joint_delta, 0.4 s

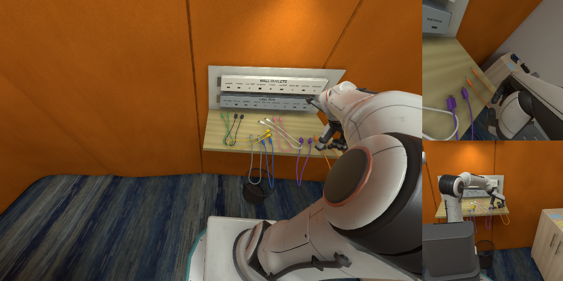R joints 29 -5 115 -54 62 46, 441 -323 926, -12 0 -99, 25 -97 -3, 4, tips 25 48 155, 25 85 157, 9 62 105, -14 57 93, -30 56 85. Torso joints 353. Base. Camera 19 161 1418, 67 4 -74, 7 -100 0

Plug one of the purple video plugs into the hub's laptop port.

R433548470421590720499t500501499i500500500m500500500r500501500l501500500 B500500500
